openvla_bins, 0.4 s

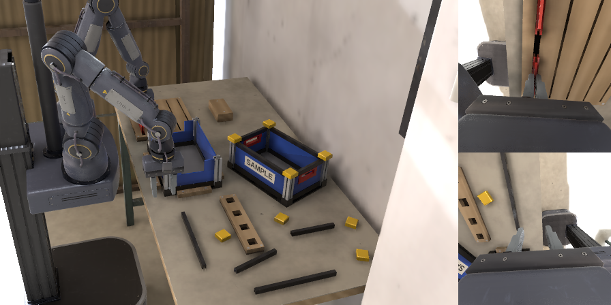R -192 114 1540, -5 84 55, -95 14 -30, 45. L -360 -138 2120, -5 84 55, 95 -14 29, 3. Base. Camera 1086, 4 -84 -54

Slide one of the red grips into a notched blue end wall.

128 128 128 128 128 128 104 132 95 103 128 132 129 0 128 128 128
